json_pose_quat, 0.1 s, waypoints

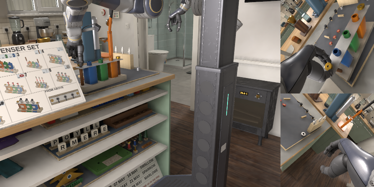R 387 -375 1146, 0 0 -100, 97 26 0, 34, tips 15 22 124, 24 72 126, 6 71 125, -10 40 66, -21 39 59. L 437 312 1029, -1 1 -100, -88 47 1, 18, tips 15 -30 124, 23 -63 125, 6 -63 125, -10 -41 57, -22 -42 51. Base. Camera -580 916 1247, 67 -67 -32, -71 -70 -3
{"right": {"position": [0.387, -0.375, 1.146], "rotation": [0.001, -0.608, -0.794, -0.001], "gripper": 0.034, "thumb": [0.015, 0.022, 0.124], "index": [0.024, 0.072, 0.126], "middle": [0.006, 0.071, 0.125], "ring": [-0.010, 0.040, 0.066], "little": [-0.021, 0.039, 0.059]}, "left": {"position": [0.437, 0.312, 1.029], "rotation": [0.002, 0.514, -0.858, -0.006], "gripper": 0.018, "thumb": [0.015, -0.030, 0.124], "index": [0.023, -0.063, 0.125], "middle": [0.006, -0.063, 0.125], "ring": [-0.010, -0.041, 0.057], "little": [-0.022, -0.042, 0.051]}, "base": [0.000, 0.000, 0.000]}

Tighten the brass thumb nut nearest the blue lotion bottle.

{"right": {"position": [0.388, -0.374, 1.146], "rotation": [0.000, -0.603, -0.798, 0.000], "thumb": [0.015, 0.021, 0.124], "little": [-0.021, 0.039, 0.058]}, "left": {"position": [0.438, 0.311, 1.028], "rotation": [0.001, 0.350, -0.937, 0.000], "gripper": 0.002, "thumb": [0.015, -0.047, 0.119], "index": [0.023, -0.058, 0.123], "middle": [0.006, -0.055, 0.122], "ring": [-0.010, -0.043, 0.056], "little": [-0.021, -0.042, 0.050]}, "base": [0.001, 0.000, -0.001]}
